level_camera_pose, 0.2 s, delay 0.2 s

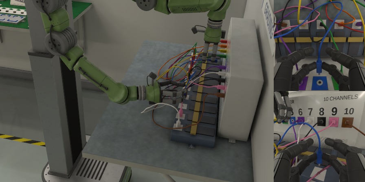R 197 708 1074, 100 -1 7, 7 -4 -100, 23, tips 19 -20 147, 18 20 147, -18 11 146, -18 -11 145. L 328 649 1251, 0 100 0, 27 0 96, 23, tips 19 20 146, 18 -19 146, -18 -11 145, -18 11 145. Base. Camera 816, 1 55 83, 100 -2 0
R549677518600499507507496400023t500500500i500500500m500500500r500500500 L582662563500600500527500596023t500500500i500500500m500500500r500500500 B500500500

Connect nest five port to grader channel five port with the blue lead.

R550681518600499506506496400023m500449454r500550455 Lm500550455r500450455
